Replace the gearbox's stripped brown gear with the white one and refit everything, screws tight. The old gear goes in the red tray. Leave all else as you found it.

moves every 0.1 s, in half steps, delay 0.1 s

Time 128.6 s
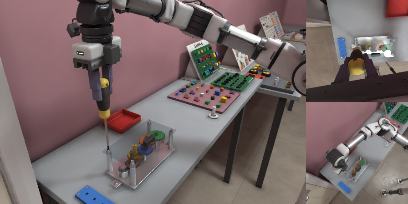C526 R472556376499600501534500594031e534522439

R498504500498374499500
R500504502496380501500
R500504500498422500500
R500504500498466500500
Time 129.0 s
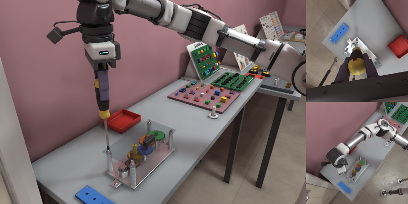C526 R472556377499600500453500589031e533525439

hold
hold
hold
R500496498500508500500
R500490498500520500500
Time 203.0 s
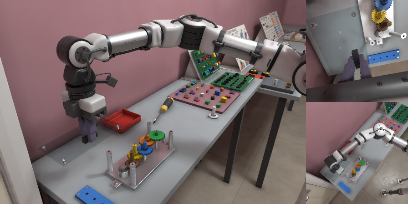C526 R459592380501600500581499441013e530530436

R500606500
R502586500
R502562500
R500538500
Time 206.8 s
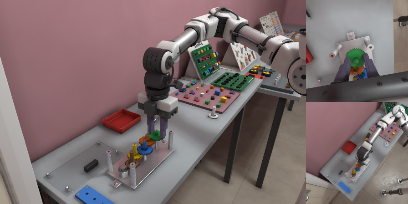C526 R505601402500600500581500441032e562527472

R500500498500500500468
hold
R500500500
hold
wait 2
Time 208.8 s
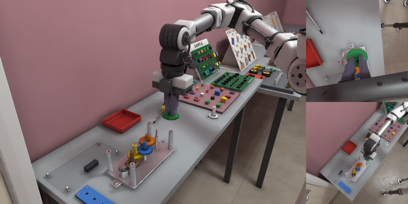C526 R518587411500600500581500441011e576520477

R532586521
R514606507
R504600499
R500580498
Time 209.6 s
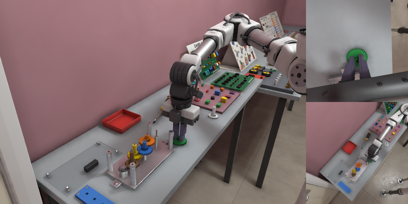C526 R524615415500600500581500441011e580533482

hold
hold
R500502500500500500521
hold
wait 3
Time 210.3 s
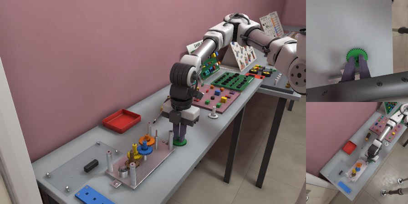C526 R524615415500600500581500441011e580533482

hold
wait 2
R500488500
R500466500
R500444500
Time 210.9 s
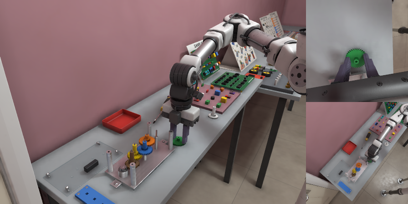C526 R524615415500600500581500441032e580533482

R500434502
R500430500
R500430502
R485436491
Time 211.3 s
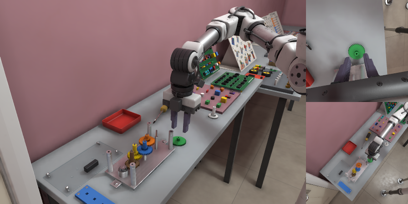C526 R524602415500600500581500441032e583526482

R461446477
R433464455
R411482442
R401500436
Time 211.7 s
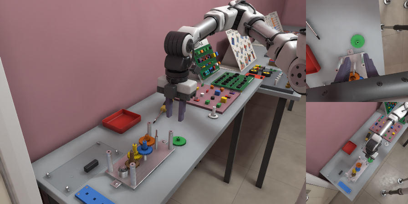C526 R517591411500600500581500441032e577521478

R401510436
R423526449
R460544471
R488550493
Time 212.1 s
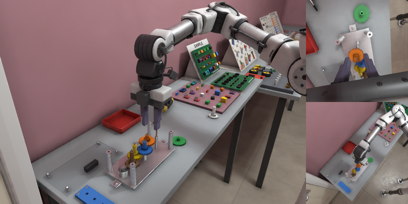C526 R499593398501600500581499441032e557523467

R500540500
R500524502
hold
hold
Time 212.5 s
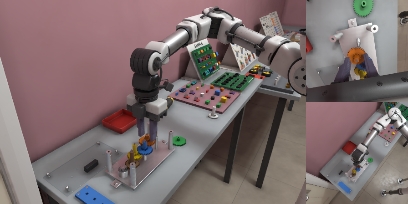C526 R497600397500600500581500441032e555527466

hold
R500502500
R500502500500500500468
hold
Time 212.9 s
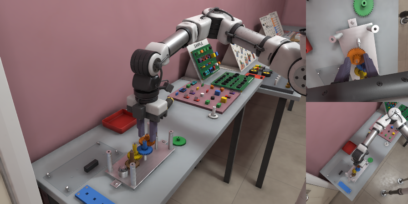C526 R497601397500600500581500441032e555527466

hold
hold
hold
hold
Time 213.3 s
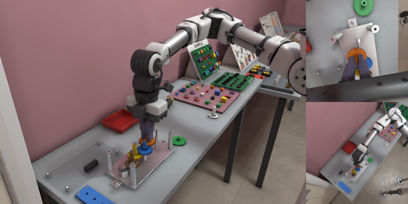C526 R497601397500600500581500441010e555527466

R500496500
R500480500
R500460500e506488500
R500446500
R497442503
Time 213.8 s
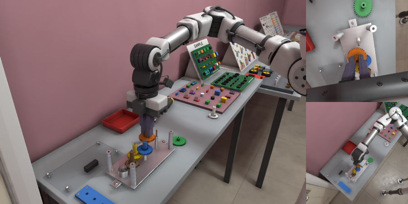C526 R497596397500600500581500441010e555526466

R475446517
R449454536
R423474555
R411496564
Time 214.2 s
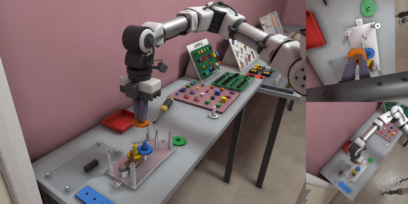C526 R491586402500600500581500441010e556522466

R423530555
R444562541
R470594520
R490608509
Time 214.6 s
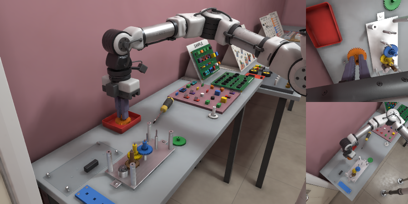C526 R477593412500600500581500441010e552527464

R500598500
R501576498
R500550498500500500500
R500532498
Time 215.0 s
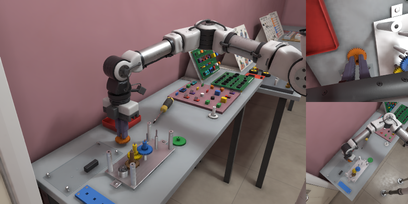C526 R476609412500600500581500441010e549537464

R500514500
hold
hold
R500504500500500500522
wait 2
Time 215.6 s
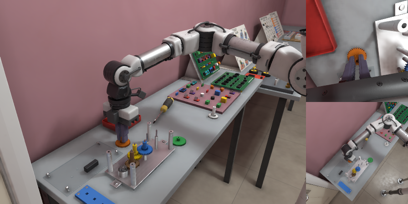C526 R476613412500600500581500441010e549539464

hold
R500504502
hold
R500494502
R500472502
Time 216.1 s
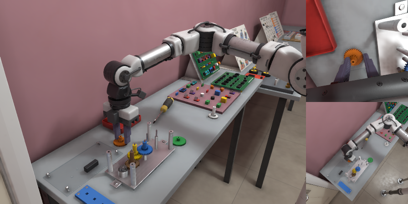C526 R476613412500600500581500441032e549539464

R500450502
R500438500
R500436500
R498436500
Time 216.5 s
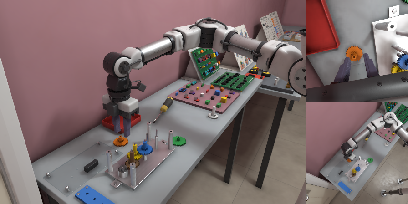C526 R476607412500600500581500441032e550535464

R510440489
R529448466
R551462440
R567480421
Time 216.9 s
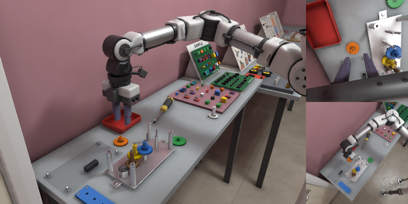C526 R477594411500600500581500441032e551528464

R573500413
R572516416
R552534435
R527548466
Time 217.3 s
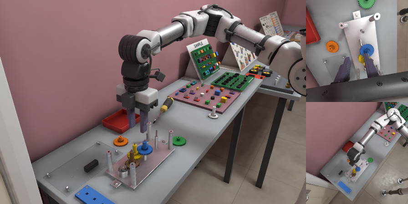C526 R492592393500600500581500441032e551524462

R508550492
R502540500
R500524500
hold
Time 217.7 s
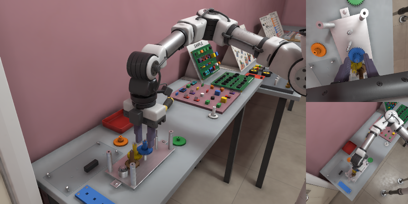C526 R496601389500600500581500441032e549528461

hold
hold
R500500500500500500468
hold
hold
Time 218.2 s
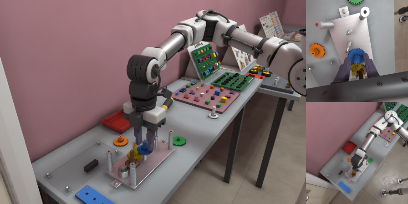C526 R496602389500600500581500441032e549529462

hold
hold
hold
R500496500
R500476500
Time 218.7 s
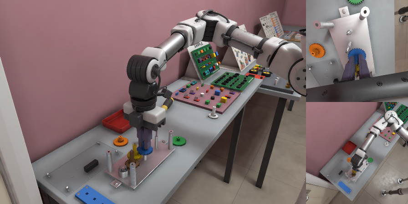C526 R496602389500600500581500441010e549529462

R500454500
R500438500
R500434506
R503440530
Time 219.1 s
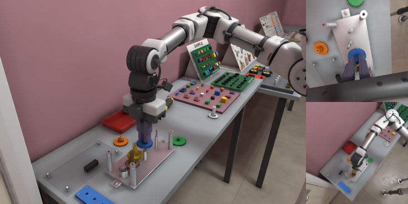C526 R496595389500600500581500441010e550525461

R507452562
R513472592
R516490612
R518500621
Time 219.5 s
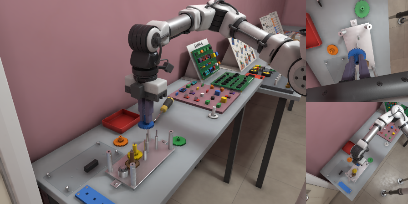C526 R497585400500600500581500441010e558521467

R517506617
R514530596
R509560568
R504592534500500500500
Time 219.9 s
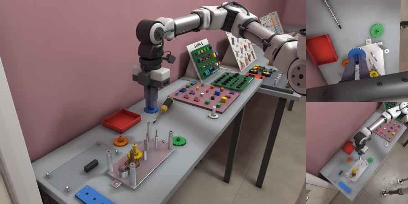C526 R500587422500600500581500441010e573524477

R502608510
R502598500
R500574498
R500548500
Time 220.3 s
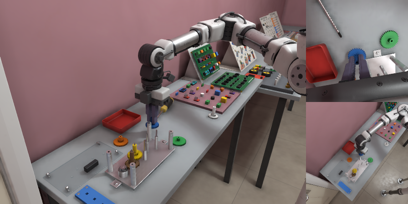C526 R501604427501600500581499441010e573533479

R500530498
R500514500
hold
hold
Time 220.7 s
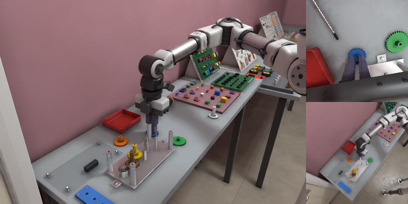C526 R501613427500600500581500441010e572536480

R500504500500500500522
hold
hold
hold
hold
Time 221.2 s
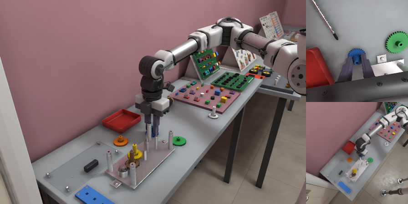C526 R501613427500600500581500441029e572536480

hold
R500488500
R500468500
R500450500
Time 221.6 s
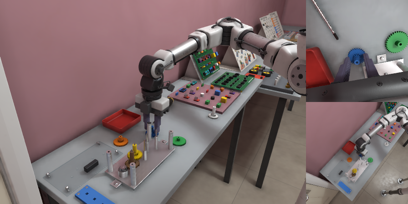C526 R501612427500600500581500441032e572536480

R500440500
R500438500
R500436502
R496440484
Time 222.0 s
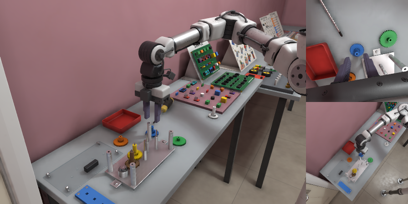C526 R501600426500600500581500441032e574531479

R487448456
R476464423
R468482399
R465496385
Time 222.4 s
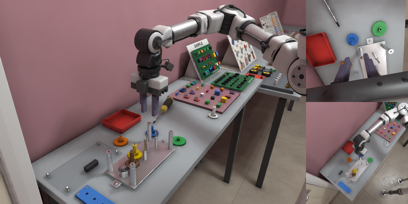C526 R498591416500600500581500441032e569525475

R465502379
R467508385
R469518394
R476536421
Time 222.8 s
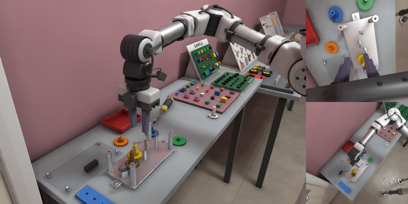C526 R491592393500600500581500441032e552524463

R488552460
R498554490
R500540502
R502524500
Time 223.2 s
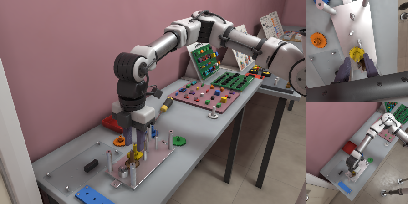C526 R489601385500600500581500441032e544529456

hold
hold
hold
R500500500500500500468
hold
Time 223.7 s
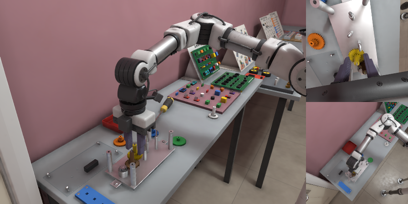C526 R489603385500600500581500441032e544530457

hold
hold
hold
hold
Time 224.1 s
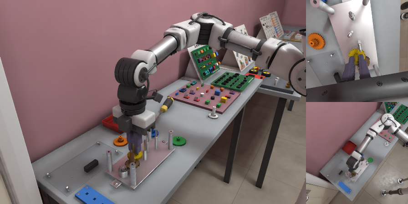C526 R489603385500600500581500441010e544530457

R500486500
R500460500
R500436500
R500426500
R498430486
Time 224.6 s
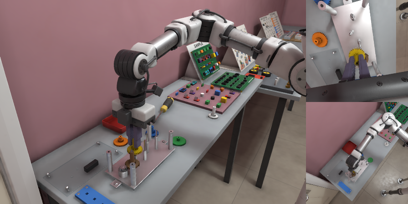C526 R489598385500600500581500441010e545527457

R498442461
R496460429
R496482404
R494496388
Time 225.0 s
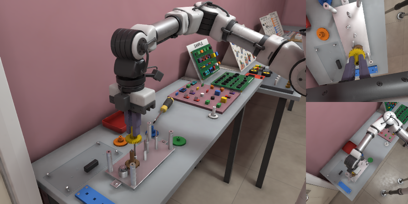C526 R489584378500600500581500441010e542521452

R495502384
R496520404
R499558438
R499592471
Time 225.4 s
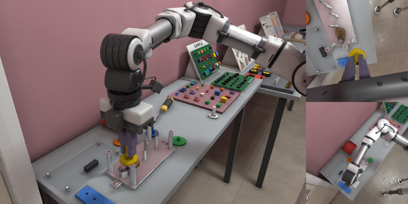C526 R488584358500600500581500441010e532522436

R499608490
R500598498
R500576500
R500550500
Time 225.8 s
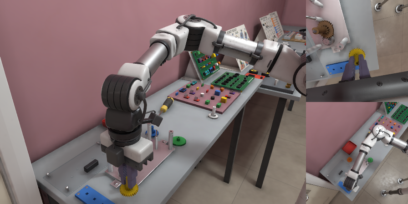C526 R488604353500600500581500441010e528531433

R502534500
R500520500
hold
hold
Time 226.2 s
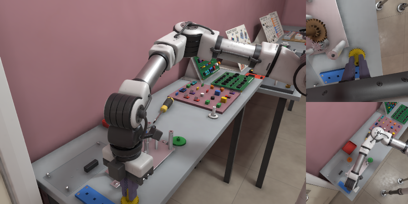C526 R488612353500600500581500441010e528535433

R500504500500500500522
hold
hold
hold
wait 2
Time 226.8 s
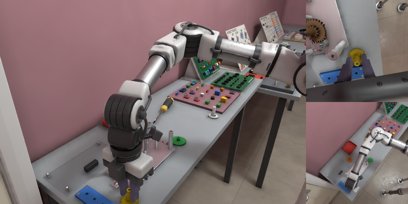C526 R488612353500600500581500441023e528535432

hold
hold
R500490500
R500470500
R500452500
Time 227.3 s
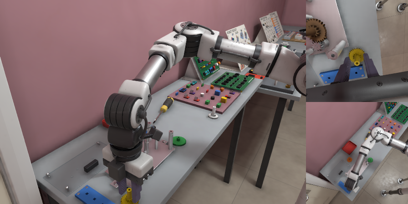C526 R488611353500600500581500441032e528535432

R500444502
R500442500
R499442502
R498444515
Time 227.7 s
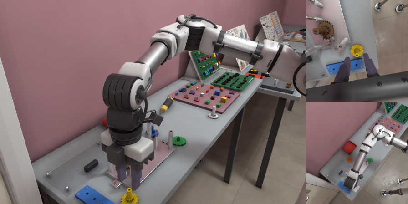C526 R488600353500600500581500441032e529529433

R498450542
R499462570
R499480595
R500506599
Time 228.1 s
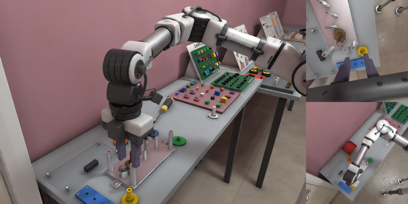C526 R488591362500600500581500441032e533524439

R499530587
R500546558
R501550527
R501544506
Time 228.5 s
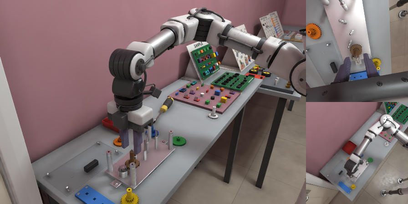C526 R487597377500600500581500441032e540526451

R500532500
R500520500
hold
hold
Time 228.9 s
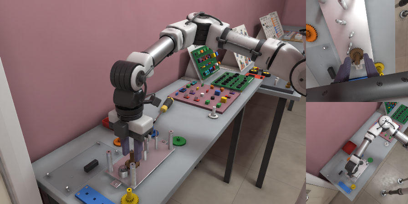C526 R487603378500600500581500441032e539530451

hold
R500500498500500500468
hold
R500500500
hold
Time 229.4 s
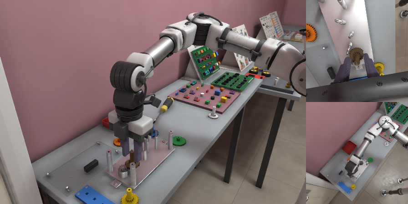C526 R487603378500600500581500441030e539530451

hold
hold
R500496500
R500482500
R500462500
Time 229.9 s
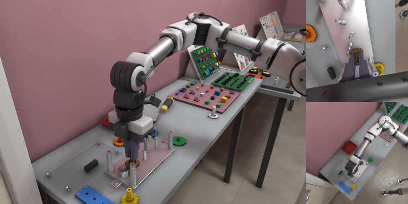C526 R487603378500600500581500441010e539530451

R500450500
R500444500
R498444500
R499442504
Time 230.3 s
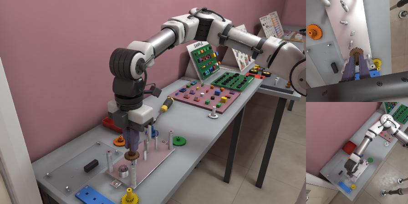C526 R487594378500600500581500441010e541525451

R494448526
R490454556
R485474586
R481490604
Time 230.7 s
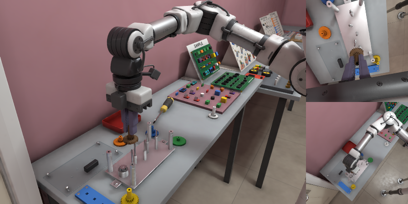C526 R487584381500600500581500441010e544521453

R481500612
R480500615
R480500615
R480502615
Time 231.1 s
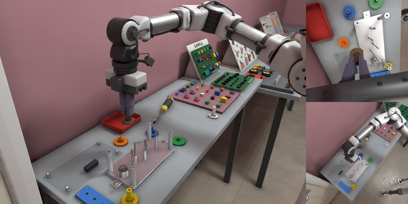C526 R482582404500600500581500441010e553522463

R481502614
R481502612
R481504612
R481514604
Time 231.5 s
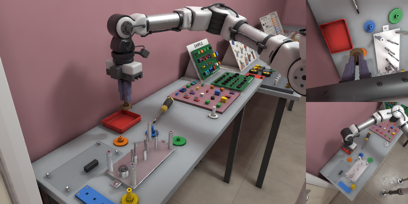C526 R478582427500600500581500441010e559524469

R486550567
R495582528
R499586502
R500564498500500500500
